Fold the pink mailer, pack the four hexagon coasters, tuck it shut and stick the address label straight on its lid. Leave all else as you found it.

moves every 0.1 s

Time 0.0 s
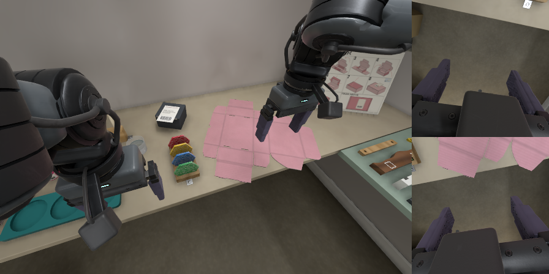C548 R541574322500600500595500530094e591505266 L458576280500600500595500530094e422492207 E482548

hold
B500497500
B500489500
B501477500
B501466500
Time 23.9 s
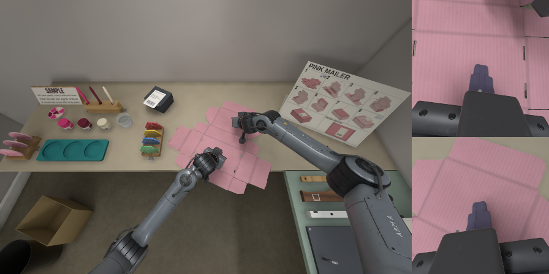C562 R536677373494578562599499510000e592601273 L511678324534579551583500444000e432649229 E500562

R515503450e538503474 L456502515500491500500
R515502451500502500500e535500474 L458502516500491500500
R515503450500502500500e532499474 L458503515500491500500
R515504450500502500500e530498473 L457503514500491500500
R515504451500502500500e527497473 L459504514500491500500
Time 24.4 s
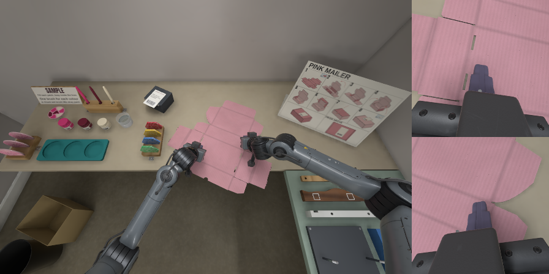C562 R545678342496578562600500506000e611601258 L485679333524579557592500461000e425650226 E500562

R514504453499502500500e524496474 L463505514500492500500
R511509464e517499479 L474510510500494500500
R507515476500501500500e509502486 L486514505
R504518488e502504494 L494516502500499501500
R502517498 L499515500
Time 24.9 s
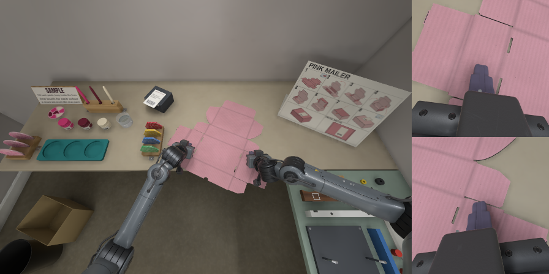C562 R550684325498579562600500503000e619601249 L473684338519579559595500469000e422650226 E500562

R505510505500501500500 L505509500
R510509509499502500500 L510509498499502500500
R517509515499504499500 L516509496499504500500
R523509519499505499500 L521510493499504500500
R523509520500504499500 L522510488499504500500
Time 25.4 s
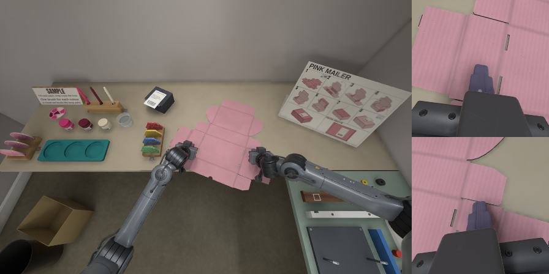C562 R554685330500579562600501499000e619601249 L476685338520578559594501467000e422650226 E500562

R521509518499504499500 L521510483498505499500
R516509517499503499500 L517510478498505499500
R510509515 L513510475498504500500
R503509512 L508510471498504500500
R498509510499499499500 L504510467497503500500
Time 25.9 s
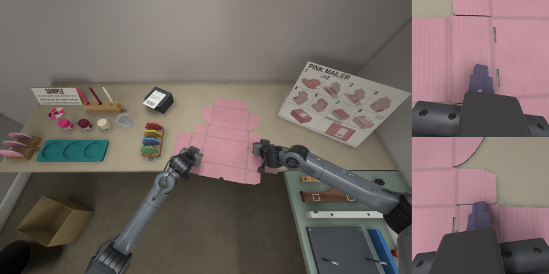C562 R561685340502578562600501495000e617602251 L483684329525577559592501461000e420650221 E500562

R492509507499498499500e490502511 L500510466497503501500
R488509504500498499500 L498510467
R486509501500497500500 L496510471497502501500
R487509498 L496510476
R490509497 L497510483
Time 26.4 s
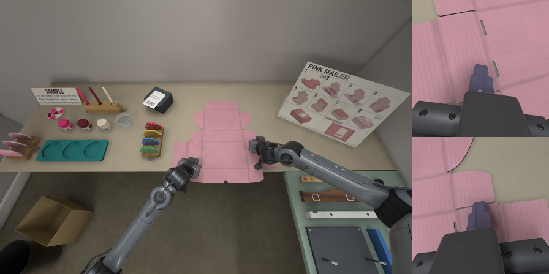C562 R557685344502578563600499498000e613602255 L483685317527577558591500458000e414651212 E500562

hold
L498510492497501501500
hold
R496509496498499501500
hold
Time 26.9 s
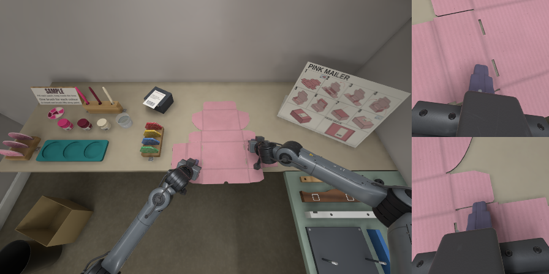C562 R556685344501578563600499499000e613602255 L483685316527577558591500457000e414651211 E500562

hold
R496495495499499501500 L499496492499501501500
R498481494500497504540 L500483491502503502530
R508473493502493511500 L506477491511507502500
R517473491504488518500 L511481490519511502500
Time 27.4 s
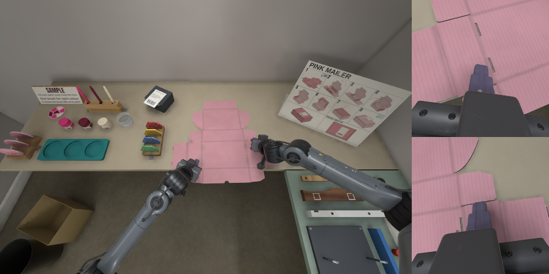C562 R557678342492577563600507504000e619598251 L483678314529573562588505453000e408649212 E500562

R519478485505486521500 L510489485522512502500
R518480483506485522500 L510493484523513502500
R518480484506485523500 L510494485524513503500
R520480484504486523500 L510494485524512504500e485493491
R520479483501486523500 L510495483524511505500
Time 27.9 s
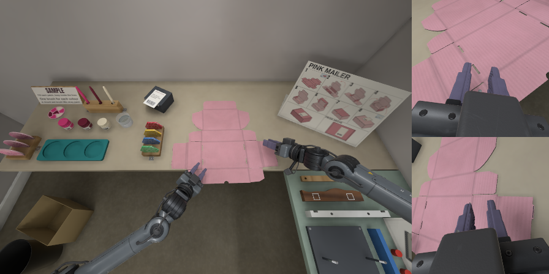C562 R566667334450561562586541529023e632589230 L488674306542547578575530442030e393643210 E500562

R520478483499486523500 L510496483523511507500
R520478482495487522500 L510498483522510509500
R519479481491487522500 L508500484522508511500
R518478483488488521500 L508503483521506514500
R517479483485488519500 L507505483520505516500
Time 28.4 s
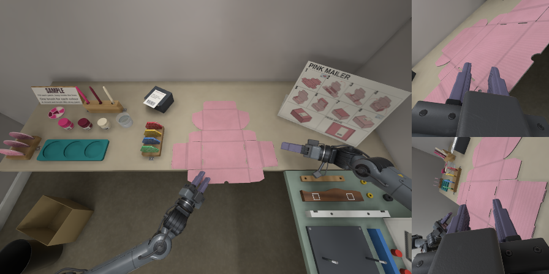C562 R578654323414534539549577540040e634586227 L494673295552518584554570452030e392643206 E500562

R516480484483488517500 L506506485519503518500
R515480486482489516500 L505507486519500519500
R514480486482490516500 L505509486518499520500
R513481487483490514500 L505510487517498520500
R507489493490494508500 L504512488516498520500
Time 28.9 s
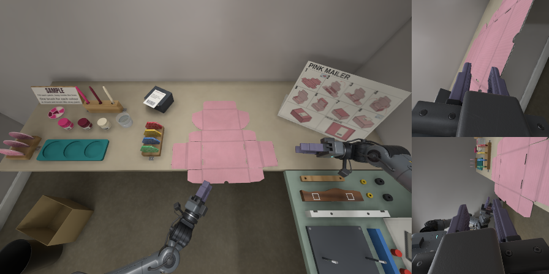C562 R587643315402514513516597517040e631586235 L496677287548505587522596482030e397645203 E500562

R502496499497498503500 L505516489515498520500
R499501499 L505522494511498514500
L505525501506499507500
L503516504503500503500
L501505502
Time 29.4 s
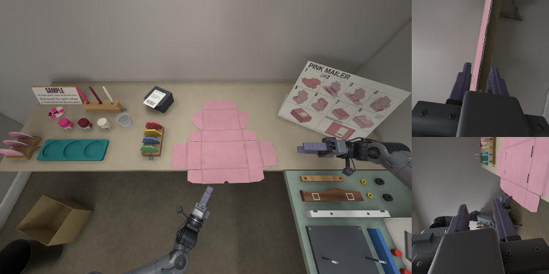C562 R588642314401511511513598515040e631586237 L499687285546500589500600500030e406649202 E500562

hold
hold
L505500509
L509500519
L512500524
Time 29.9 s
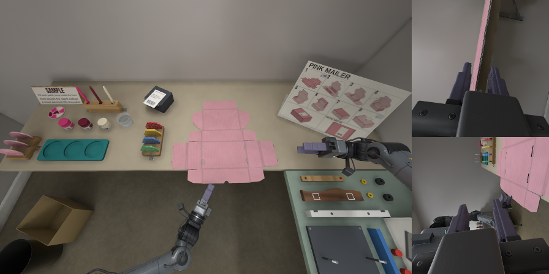C562 R587642314401511511513598515040e631586237 L501687289546500589500600500030e409649205 E500562

L512500524e513504517
L511500523e513503517
L510500521500500500470e512502514
L506500512
L502500503
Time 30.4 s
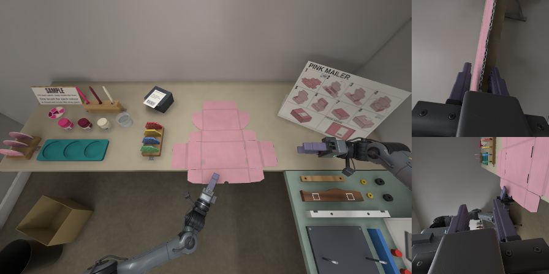C562 R588642314401511511513598515040e631586237 L507687300546499589500600501030e415651212 E500562

hold
hold
hold
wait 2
L500500500
L500498500
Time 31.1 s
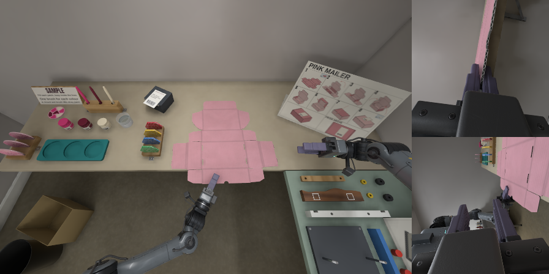C562 R587642314401511511513598515040e631586237 L507687300546500589500600500007e415651212 E500562

L500495500
L501483500501502500500
L501471499503506499500
L497464497506511498500
L492462495509516497500
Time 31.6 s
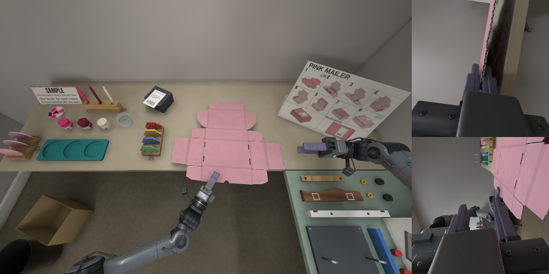C562 R588642314401511511513598515040e631586237 L507676299554496584501600504007e405648215 E500562

L487468492511520496500
L483476489512522496500
L481483487512523496500
L480487486511523495500
L480489487511522495500
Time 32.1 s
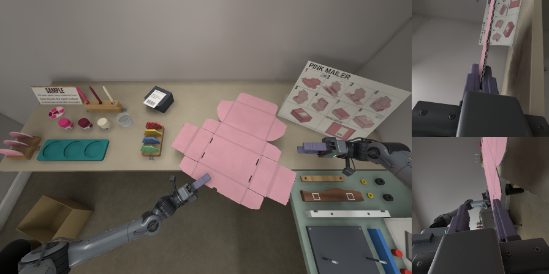C562 R587642314401511511513598515040e631586237 L496663292584475547516596522007e384635226 E500562

L481491488510520496500
L488495493506512498500
L496498498503503499500
hold
hold
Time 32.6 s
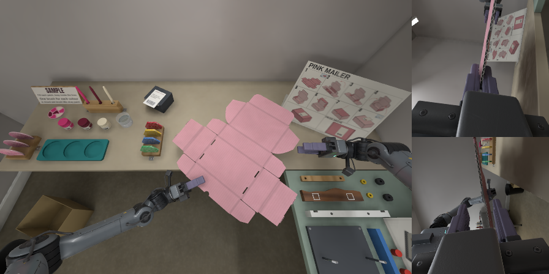C562 R588642314401511511513598515040e631586237 L492661290590470532522594527007e379631230 E500562

R490505502500500501500 L500500501500500499500
R481509504500499502500
R475509504
R474506505500500501500
R473504503
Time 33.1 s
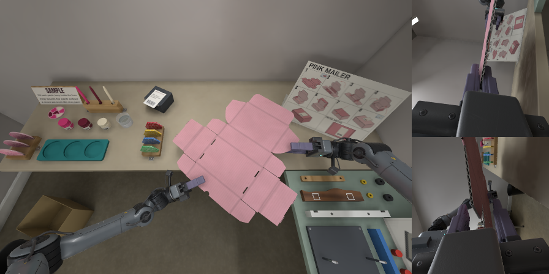C562 R576645317401509510510598515040e629591238 L492661290589469532523594526007e380631230 E500562

R473503502e500506497
R475502502
R478502502500500500460
R486501502
hold
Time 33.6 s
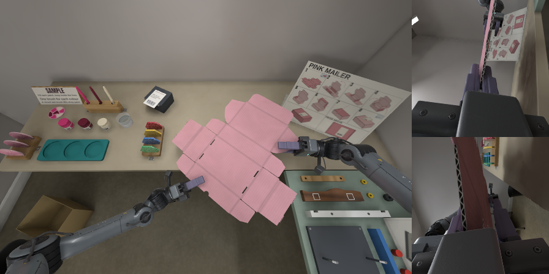C562 R566646318401509510510598515040e628593238 L491661290589469533523594526007e379631230 E500562

hold
hold
R498501499
hold
hold
hold
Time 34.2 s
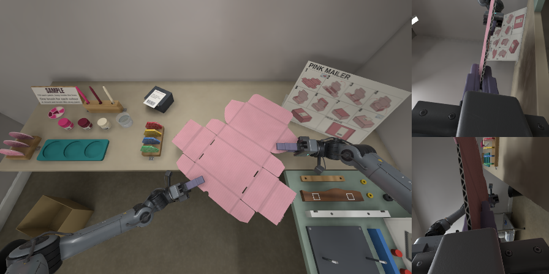C562 R566646318401509510510598515006e628594237 L491661290589469533522594526007e379631230 E500562

hold
R498500499
R497497499503500498500
R497494499506499495500
R496492500510499491500 L504500501499499501500
R494491502514498488500 L504502502497499502500
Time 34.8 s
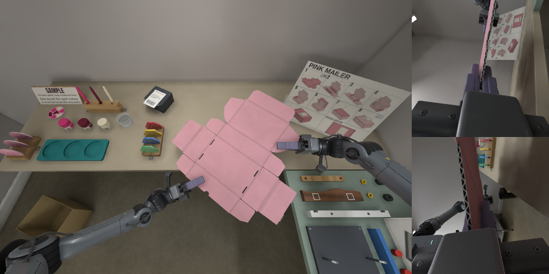C562 R565643318402518511520594526006e630590236 L492662290589471534521594525007e379631229 E500562

R491493506518496486500 L504505504494497504500
R489498511521494484500 L506508506491495506500
R486504515523492483500 L508512509488492508500
R483510518524490483500 L510514511485490510500
R481517520525489484500 L512516514482489511500
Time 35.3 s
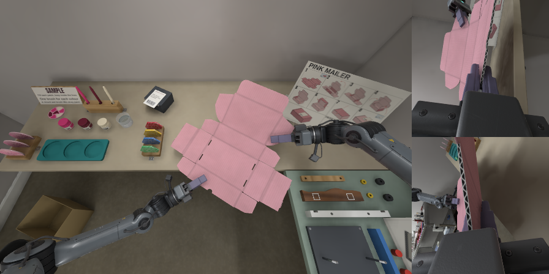C562 R560644327410543511539565565006e628582243 L494669293586495551503600505007e378630227 E500562

R480522519526488485500 L513519517480488511500e507504506
R481525517528487486500 L515520517478488510500e511506509
R482526514530487488500 L515521517478489509500e514508509
R484525507531489489500 L513519516480491508500e515508509
R485524499533491490500 L511517513482492506500e515507510
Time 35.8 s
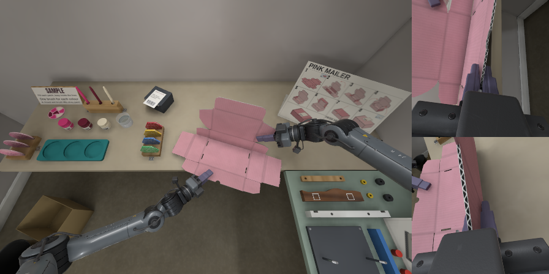C562 R552657334421558519533515593006e624582251 L500679301572527564491595470007e384634229 E500562

R487520488534493491500 L508512509487495504500
R489515480534496492500e515504473 L506507505492498503500
R491515474530498491500 L504504502
R491517472526499492500 L503502500498500500500
R492520475521499494500
